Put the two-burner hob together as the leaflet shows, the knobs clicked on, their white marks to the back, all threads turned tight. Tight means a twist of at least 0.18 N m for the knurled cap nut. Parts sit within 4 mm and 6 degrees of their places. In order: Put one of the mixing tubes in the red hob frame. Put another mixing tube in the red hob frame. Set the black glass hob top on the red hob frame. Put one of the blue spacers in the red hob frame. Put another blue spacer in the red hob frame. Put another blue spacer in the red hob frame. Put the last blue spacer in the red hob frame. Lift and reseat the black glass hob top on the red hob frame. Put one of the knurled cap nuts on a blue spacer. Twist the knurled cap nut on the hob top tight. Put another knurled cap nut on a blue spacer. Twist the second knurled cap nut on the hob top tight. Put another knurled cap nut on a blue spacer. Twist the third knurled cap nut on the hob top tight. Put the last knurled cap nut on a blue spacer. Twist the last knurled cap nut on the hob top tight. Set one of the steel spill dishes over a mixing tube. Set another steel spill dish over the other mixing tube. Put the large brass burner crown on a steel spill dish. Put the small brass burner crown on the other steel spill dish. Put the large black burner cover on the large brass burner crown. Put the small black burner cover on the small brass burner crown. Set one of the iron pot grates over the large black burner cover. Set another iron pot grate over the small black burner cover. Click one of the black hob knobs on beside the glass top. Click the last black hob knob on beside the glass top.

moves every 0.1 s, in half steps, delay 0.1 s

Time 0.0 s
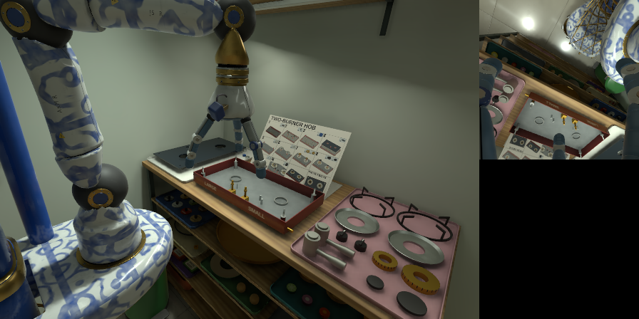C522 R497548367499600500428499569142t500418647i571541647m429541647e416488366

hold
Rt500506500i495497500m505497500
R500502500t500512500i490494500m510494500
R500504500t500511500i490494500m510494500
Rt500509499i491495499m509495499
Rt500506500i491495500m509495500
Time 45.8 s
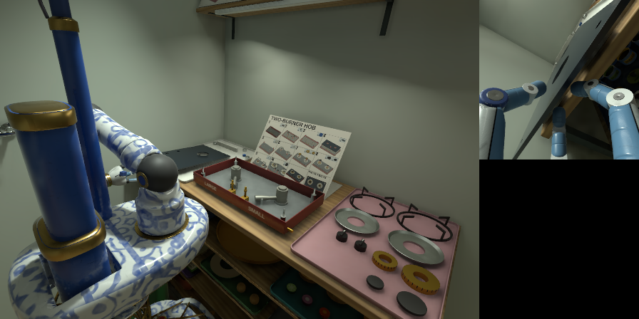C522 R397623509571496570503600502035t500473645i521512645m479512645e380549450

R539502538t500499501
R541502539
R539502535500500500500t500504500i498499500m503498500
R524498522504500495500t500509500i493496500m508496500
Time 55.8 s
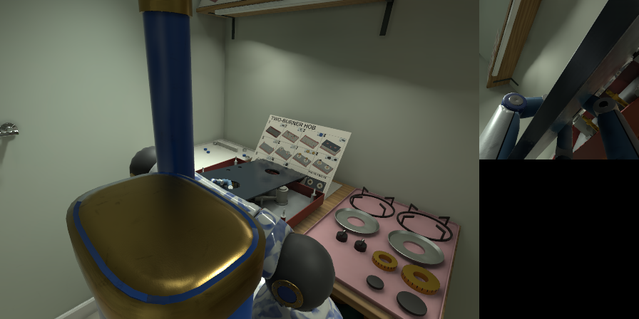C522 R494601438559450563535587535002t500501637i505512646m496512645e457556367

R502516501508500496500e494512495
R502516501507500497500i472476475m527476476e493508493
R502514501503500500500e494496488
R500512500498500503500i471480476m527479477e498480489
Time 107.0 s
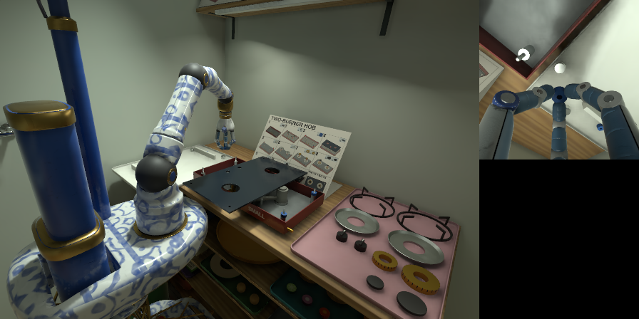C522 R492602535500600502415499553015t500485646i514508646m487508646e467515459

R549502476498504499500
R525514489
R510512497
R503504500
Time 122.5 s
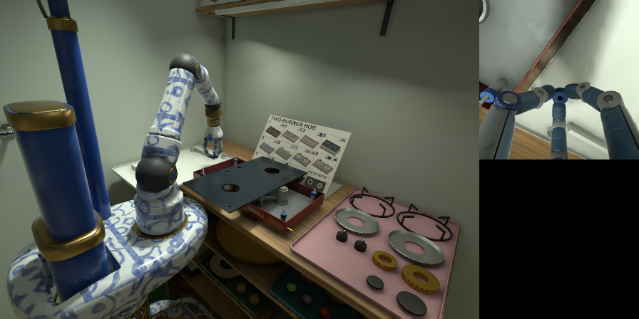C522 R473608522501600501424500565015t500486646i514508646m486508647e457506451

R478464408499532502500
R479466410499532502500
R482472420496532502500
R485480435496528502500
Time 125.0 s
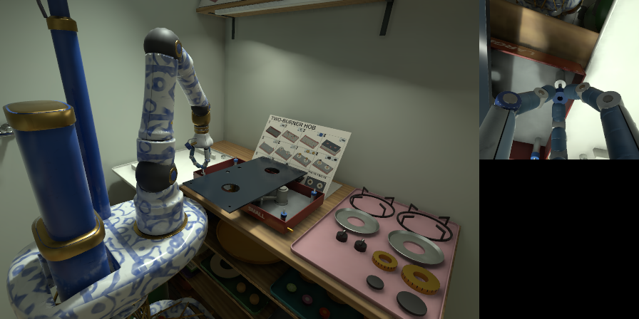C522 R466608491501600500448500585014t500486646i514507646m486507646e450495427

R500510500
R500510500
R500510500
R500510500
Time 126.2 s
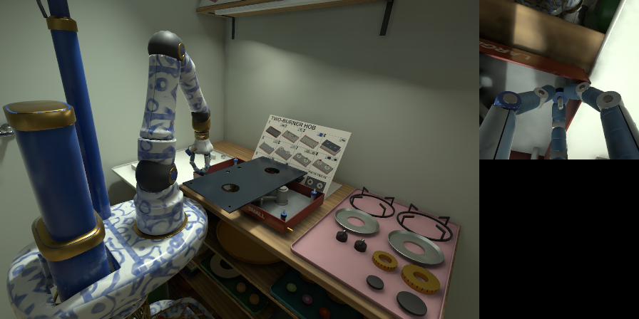C522 R466614490501600500448500585014t500486646i514507646m486507646e451496431

Rt500504498i495497498m506497497
Rt500501500i499500500m501500500
Rt500499500i501501500m499500500
Rt500498500i501501500m499500500
Rt500498499i502501499m498501499
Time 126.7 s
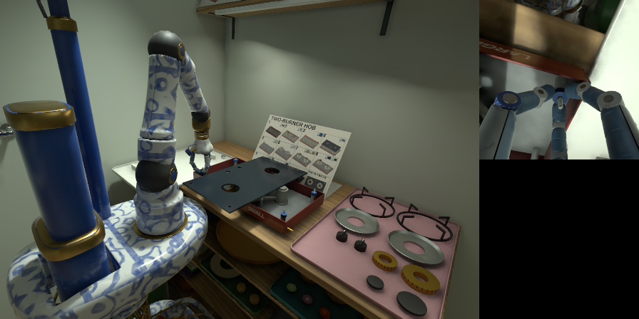C522 R466614490501600501448500585018t500484646i515509646m484508647e451496431

Rt500497500i502501500
Rt500495500i504502500m496502500
Ri503502501m497502501
Rt500496500
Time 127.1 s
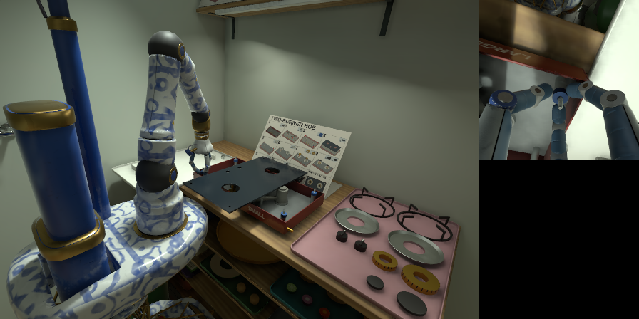C522 R466614490501600500448500585025t500480646i518510646m482510646e451496431

Rm499501500
hold
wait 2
R498480499t500494500i505503500m495503500
R498458499t500489500i510506500m490506500
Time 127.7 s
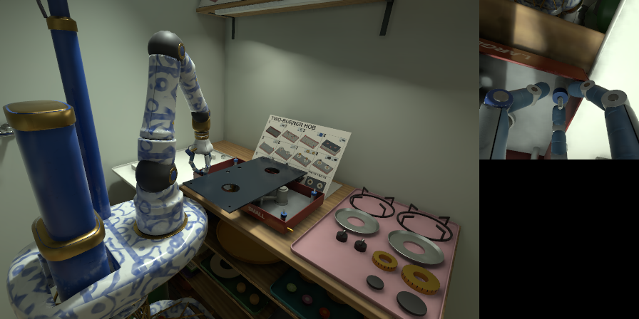C522 R466613491501600500448500585030t500477646i520511647m480511646e451496430

R500440500t500489500i510506500
R500434500
R500444500
R500460500
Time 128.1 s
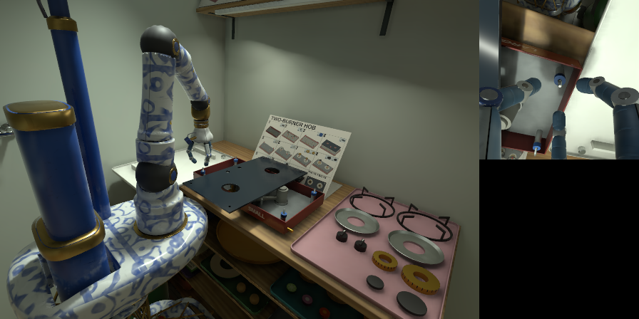C522 R465599490501600501447500585051t500466646i529517647m471516646e449494422

R500480500
R500494500
hold
hold
hold
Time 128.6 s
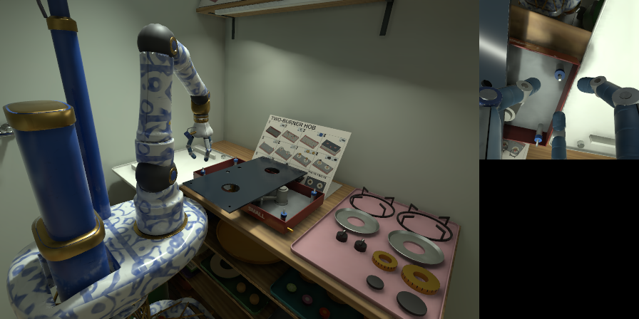C522 R465597490501600501447500585052t500466646i530517647m471517646e449494420

B500497500
B500492500
B500486500
B500480500
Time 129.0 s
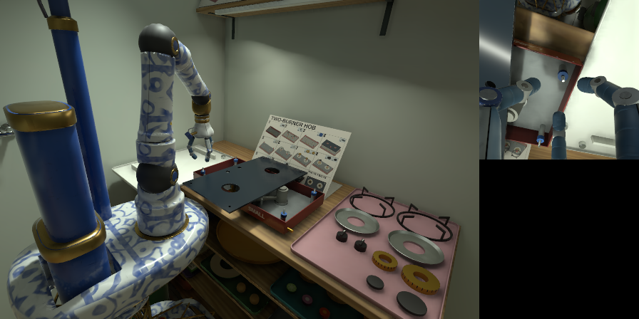C522 R468597488501600500447500585052t500466646i530517647m471517646e451494418

B500475500
B499469500
B499464500
B500459500
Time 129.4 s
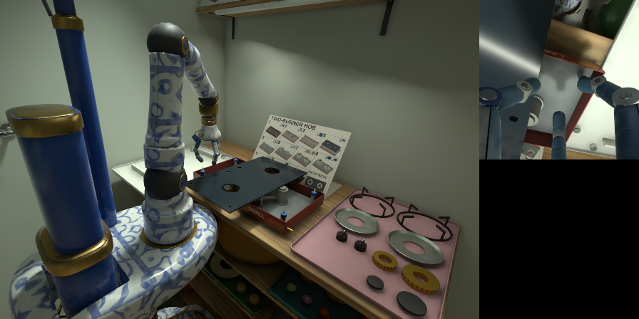C522 R479597477501600500447500585052t500466646i530517647m471517646e460494408

B500455500
B500451500
B499448500
B499445500
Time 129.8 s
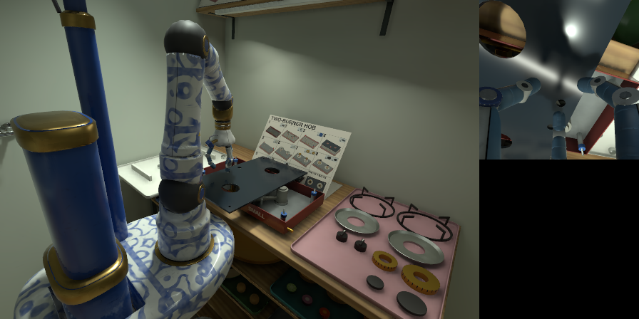C522 R493597463501600500447500585052t500466646i530517647m471517646e476494393

B500443500
B500440500
B499438500
B499438500
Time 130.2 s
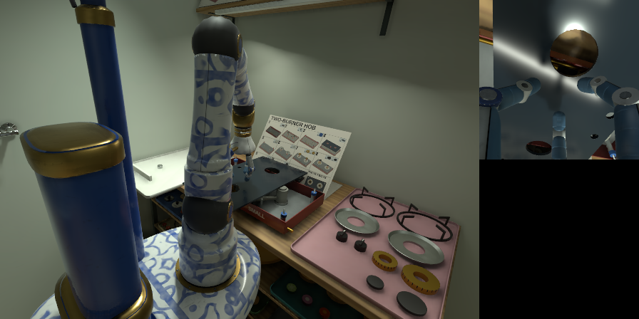C522 R511597444501600500447500585052t500466646i530517647m471517646e494494374

B500439500
B500439500
B499439500
B499440500
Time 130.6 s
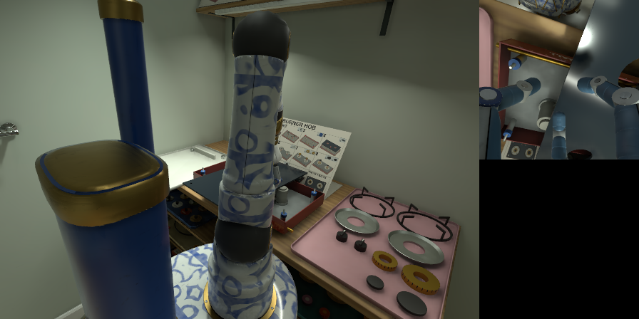C522 R533597422501600501447500585052t500466646i530517647m471517646e514494355

B500443501
B500446501
B499448500
B499451500
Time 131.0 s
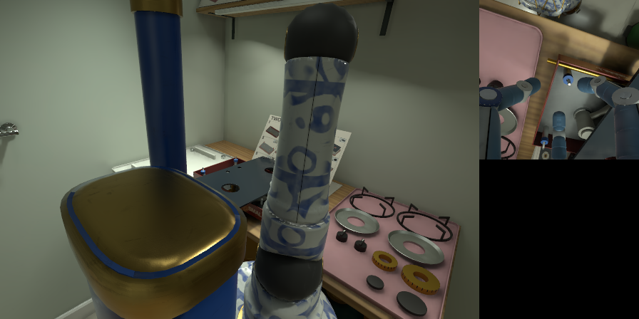C522 R550597405501600501447500585052t500466646i530517647m471517646e531494337

B500456500
B500460500
B500464500
B499470500
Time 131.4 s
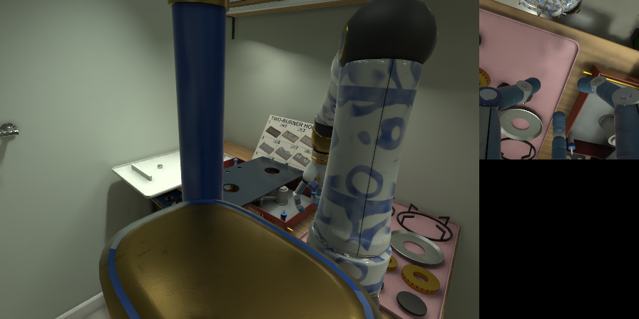C522 R561597394501600501447500585052t500466646i530517647m471517646e544494325

B499475500
B500481500
B500487500
B500492500
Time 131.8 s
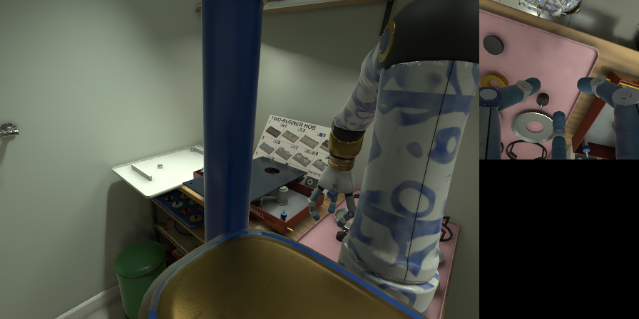C522 R567597388501600501447500585052t500466646i530517647m471517646e550494318

hold
hold
hold
hold
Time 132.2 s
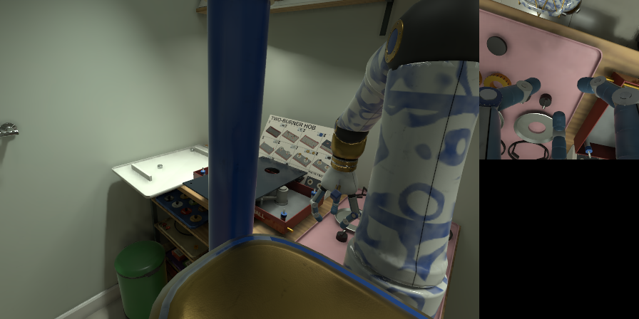C522 R567597388501600501447500585052t500466646i530517647m471517646e551494318

hold
R496500505502500501500
R483500520508504503500
R464500543517508507500
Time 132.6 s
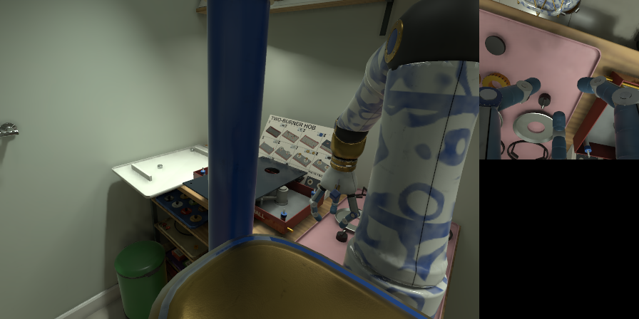C522 R566597390500600503448497586052t500466646i530517647m471517646e551494318

R441498568527512514500
R421492588535518520500
R402482604541526525500
R387470615548534532500
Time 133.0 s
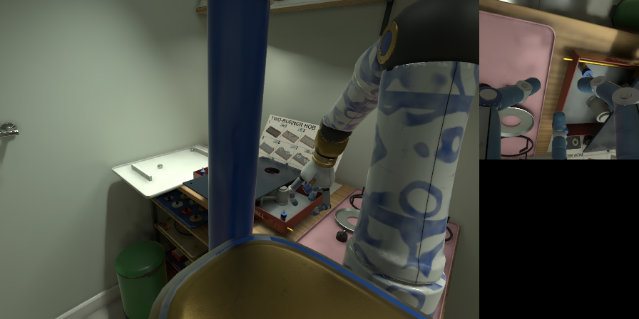C522 R548595409489596527463470588052t500466646i530517647m471517646e550494321

R377456618551542539500e481502513
R377442615551550545500e475504514
R381432606551556552500e475504514
R394428588548562557500
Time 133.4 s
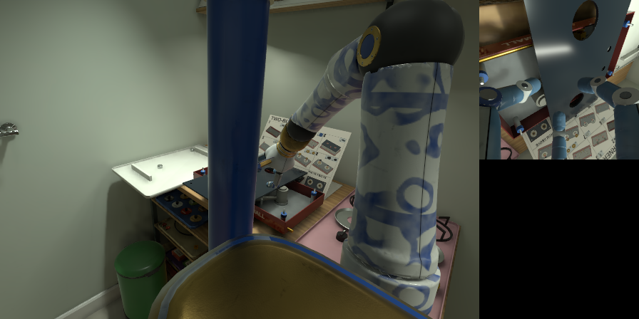C522 R522583436479573565511436576052t500466646i530517647m471517646e544495325

R410428566542568558500
R429436540535574557500
R448450517529576556500e462508512
R458470499524576549500e453512518
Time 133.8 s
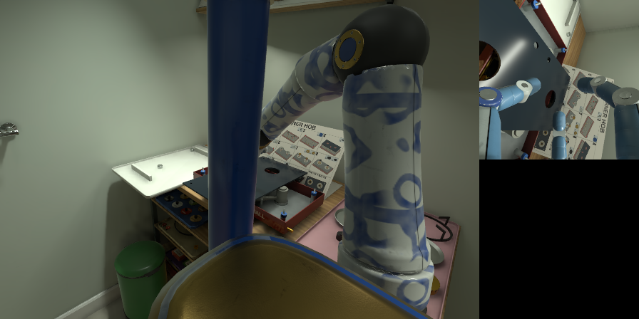C522 R507570446497548588571439535052t500466646i530517647m471517646e538497328

R451488489519572541500e445520532
R435508485513566534500
R416528476504558525500
R409546461496552519500
